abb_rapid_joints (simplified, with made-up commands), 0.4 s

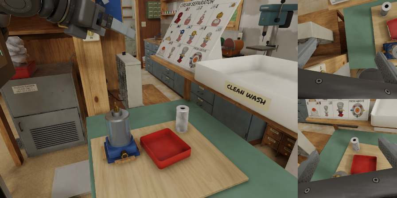R joints -10 112 26 138 -29 -14 -52, 509 -310 489, 82 40 -42, 44 -90 -2, 110. L joints 154 -11 -126 72 -70 43 140, 564 24 604, 48 15 -86, -34 -88 -34, 110. Torso joints 868. Base. Camera 414 -786 521, 33 85 -42, 93 -37 -3
T_ROB_R: MoveAbsJ [-10.4,112.4,26.3,138.0,-28.8,-14.0,-52.2], v10, fine, tool0;
T_ROB_R: g_MoveTo 110.0;
T_ROB_L: MoveAbsJ [153.5,-11.2,-125.7,72.1,-70.1,43.1,139.8], v10, fine, tool0;
T_ROB_L: g_MoveTo 110.0;
Set_torso [867.9];
Set_base [0.0,0.0,0.0];

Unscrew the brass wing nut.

T_ROB_R: MoveAbsJ [-6.4,110.7,25.7,140.5,-31.6,-13.8,-50.8], v40, fine, tool0;
T_ROB_L: MoveAbsJ [155.5,-9.9,-123.5,75.3,-70.8,42.5,141.6], v40, fine, tool0;
Set_base [7.4,0.0,0.8];
